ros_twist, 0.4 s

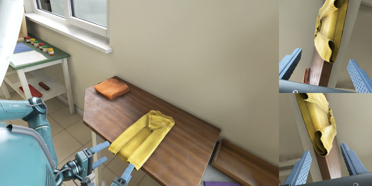R 376 -79 17, 98 19 -12, 12 -2 99, 56. L 379 61 9, 98 -17 -11, -11 1 -99, 87. Base. Camera 97 -248 614, 70 44 -56, 60 -79 12

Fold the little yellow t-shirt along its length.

right_twist: {linear: {x: 0.050, y: 0.015, z: -0.032}, angular: {x: -0.01, y: -0.13, z: -0.09}}
right_gripper: {position: 0.056}
left_twist: {linear: {x: 0.043, y: -0.017, z: -0.027}, angular: {x: 0.01, y: -0.15, z: 0.07}}
left_gripper: {position: 0.081}
cmd_vel: {linear: {x: 0.000, y: 0.000}, angular: {z: 0.000}}
